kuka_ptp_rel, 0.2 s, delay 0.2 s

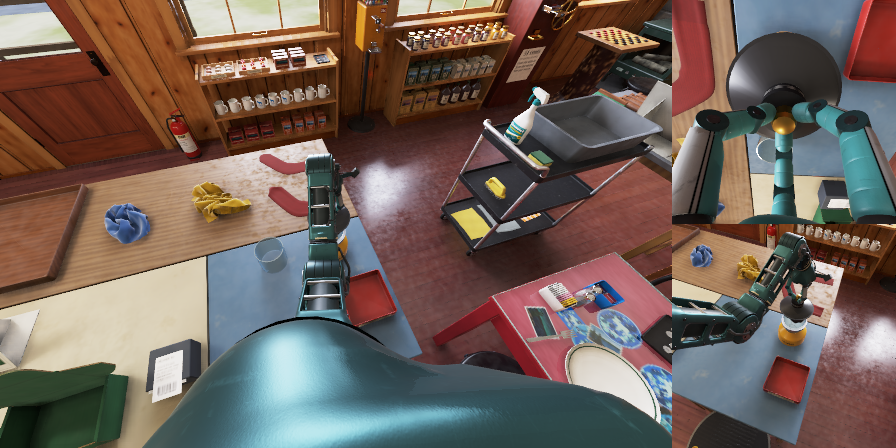R joints 15 37 83 -7 -81 -171, 604 -157 1078, 0 0 -100, -90 44 0, 19, tips 0 -18 151, 16 9 151, -15 9 151. Torso joints 825. Camera 99 -22 1710, 55 -18 -81, -31 -95 0

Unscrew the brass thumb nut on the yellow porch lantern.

PTP_REL {A1 -1.14, A2 0.55, A3 -0.78, A4 -5.96, A5 -1.25, A6 8.15}
GRIP(20.1)
SET_thumb({thumb_x 0.0, thumb_y -8.8, thumb_z 3.7})
SET_index({index_x 11.3, index_y 6.1, index_z 5.2})
SET_middle({middle_x -11.4, middle_y 6.2, middle_z 5.7})
